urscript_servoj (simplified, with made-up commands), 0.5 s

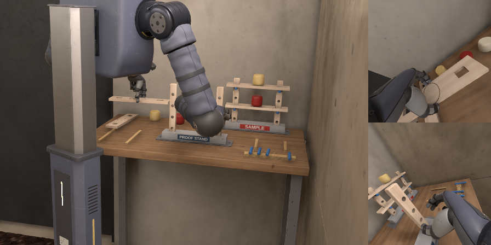R joints 7 25 -51 106 -45 -71 151, 519 -126 133, 79 37 -49, 43 -90 2, 42, tips 15 18 124, 24 75 125, 7 75 125, -10 40 66, -22 39 59. L joints 29 52 -45 104 22 -73 68, 541 330 133, 0 0 -100, -91 -42 0, 52, tips 16 -13 124, 23 -81 125, 6 -80 125, -10 -43 56, -22 -42 51. Torso joints 828. Base. Camera -998 -1102 585, 77 58 -26, 61 -79 3
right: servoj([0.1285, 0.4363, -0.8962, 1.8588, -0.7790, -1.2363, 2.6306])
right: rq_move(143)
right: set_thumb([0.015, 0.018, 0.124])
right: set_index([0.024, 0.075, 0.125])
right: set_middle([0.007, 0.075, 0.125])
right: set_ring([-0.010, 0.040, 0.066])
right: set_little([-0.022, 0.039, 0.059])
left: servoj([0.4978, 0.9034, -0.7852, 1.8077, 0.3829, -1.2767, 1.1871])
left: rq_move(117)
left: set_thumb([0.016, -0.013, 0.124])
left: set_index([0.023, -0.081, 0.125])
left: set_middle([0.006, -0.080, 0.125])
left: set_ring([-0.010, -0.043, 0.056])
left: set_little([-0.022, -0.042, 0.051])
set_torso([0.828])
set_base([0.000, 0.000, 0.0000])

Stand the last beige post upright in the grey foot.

right: rq_move(70)
right: set_thumb([0.015, -0.012, 0.123])
right: set_index([0.016, 0.105, 0.124])
right: set_middle([0.006, 0.043, 0.078])
right: set_little([-0.021, 0.039, 0.059])
left: servoj([0.4979, 0.9039, -0.7848, 1.8089, 0.3832, -1.2773, 1.1872])
left: rq_move(155)
left: set_thumb([0.018, -0.043, 0.117])
left: set_index([0.022, -0.066, 0.123])
left: set_middle([0.006, -0.065, 0.121])
left: set_ring([-0.010, -0.042, 0.056])
left: set_little([-0.021, -0.042, 0.051])
set_base([0.000, 0.000, -0.0004])
